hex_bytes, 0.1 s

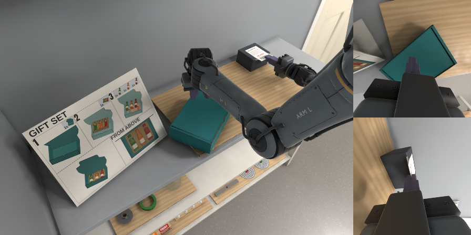R 442 750 1061, -53 11 84, -6 -99 9, 0. L 60 690 736, -5 97 24, 98 0 22, 0. Base. Camera 841, 0 74 67, 100 1 0

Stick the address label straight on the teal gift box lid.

7FC84A77A800800800FFF800800800800800800FF5800800800
